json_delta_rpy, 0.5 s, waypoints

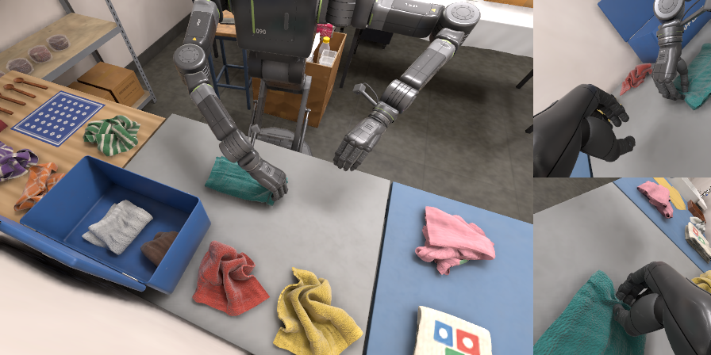R 556 122 797, 0 0 -100, 8 100 0, 5, tips 17 42 121, 21 61 124, 4 62 124, -13 60 122, -28 62 110. L 493 310 933, 32 -21 -93, -79 49 -38, 22, tips 15 -28 125, 20 -65 125, 4 -66 126, -13 -66 122, -28 -68 109. Base. Camera 969 207 1514, -53 -14 -84, -25 97 0

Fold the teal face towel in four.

{"right": {"position": {"x": -0.5, "y": -6.3, "z": -0.9}, "rotation": {"roll": -0.2, "pitch": 0.0, "yaw": 0.0}, "grip": 0.00, "thumb": {"thumb_x": 0.9, "thumb_y": 13.7, "thumb_z": -5.2}, "index": {"index_x": -0.6, "index_y": -12.5, "index_z": -3.8}, "middle": {"middle_x": 0.8, "middle_y": -7.1, "middle_z": -1.5}, "ring": {"ring_x": 0.0, "ring_y": -3.4, "ring_z": 0.1}, "little": {"little_x": 0.0, "little_y": -3.2, "little_z": 0.0}}, "left": {"position": {"x": 0.1, "y": -0.1, "z": -0.1}, "grip": 0.24, "thumb": {"thumb_x": -0.1, "thumb_y": -0.3, "thumb_z": -0.1}, "index": {"index_x": 0.1, "index_y": -0.5, "index_z": 0.3}, "middle": {"middle_x": 0.0, "middle_y": 0.1, "middle_z": 0.0}, "ring": {"ring_x": 0.0, "ring_y": 0.3, "ring_z": 0.0}, "little": {"little_x": -0.1, "little_y": 0.7, "little_z": 0.2}}}
